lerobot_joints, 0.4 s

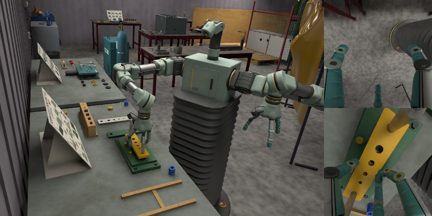R joints 90 25 -100 97 -122 102 71, 492 -107 64, -3 -7 -100, -87 50 -1, 31, tips 0 -56 146, 5 5 145, -5 5 146. L joints 122 86 -98 132 -122 135 -92, 291 403 228, 0 0 -100, 0 -100 0, 142, tips 0 82 147, 71 -41 147, -71 -41 147. Torso joints 381. Base. Camera 1349 572 753, -76 -51 -41, -58 81 7
{"right_j1.pos": 90.1, "right_j2.pos": 24.9, "right_j3.pos": -100.0, "right_j4.pos": 97.3, "right_j5.pos": -122.4, "right_j6.pos": 101.9, "right_j7.pos": 70.9, "right_grip.pos": 22, "right_thumb_x.pos": 0.0, "right_thumb_y.pos": -56.4, "right_thumb_z.pos": 146.1, "right_index_x.pos": 4.7, "right_index_y.pos": 5.1, "right_index_z.pos": 145.4, "right_middle_x.pos": -4.6, "right_middle_y.pos": 5.0, "right_middle_z.pos": 145.7, "left_j1.pos": 122.4, "left_j2.pos": 86.5, "left_j3.pos": -98.3, "left_j4.pos": 132.0, "left_j5.pos": -122.2, "left_j6.pos": 134.6, "left_j7.pos": -92.1, "left_grip.pos": 100, "left_thumb_x.pos": 0.0, "left_thumb_y.pos": 82.0, "left_thumb_z.pos": 146.6, "left_index_x.pos": 71.1, "left_index_y.pos": -41.0, "left_index_z.pos": 146.5, "left_middle_x.pos": -71.1, "left_middle_y.pos": -41.0, "left_middle_z.pos": 146.5, "t1.pos": 380.9, "forward.pos": 0.0, "left.pos": 0.0, "turn_left.pos": 0.0}

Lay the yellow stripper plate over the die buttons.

{"right_j1.pos": 89.8, "right_j2.pos": 24.8, "right_j3.pos": -100.2, "right_j4.pos": 97.6, "right_j5.pos": -123.1, "right_j6.pos": 101.6, "right_j7.pos": 71.6, "right_grip.pos": 22, "right_thumb_x.pos": 0.0, "right_thumb_y.pos": -56.0, "right_thumb_z.pos": 145.6, "right_index_x.pos": -0.3, "right_index_y.pos": 0.0, "right_index_z.pos": 137.9, "right_middle_x.pos": 0.4, "right_middle_y.pos": 0.0, "right_middle_z.pos": 137.7, "left_j1.pos": 122.4, "left_j2.pos": 86.5, "left_j3.pos": -98.3, "left_j4.pos": 132.0, "left_j5.pos": -122.2, "left_j6.pos": 134.6, "left_j7.pos": -92.0, "left_grip.pos": 100, "left_thumb_x.pos": 0.0, "left_thumb_y.pos": 82.0, "left_thumb_z.pos": 146.6, "left_index_x.pos": 71.1, "left_index_y.pos": -41.0, "left_index_z.pos": 146.5, "left_middle_x.pos": -71.1, "left_middle_y.pos": -41.0, "left_middle_z.pos": 146.5, "t1.pos": 381.1, "forward.pos": 0.0, "left.pos": 0.0, "turn_left.pos": 0.0}
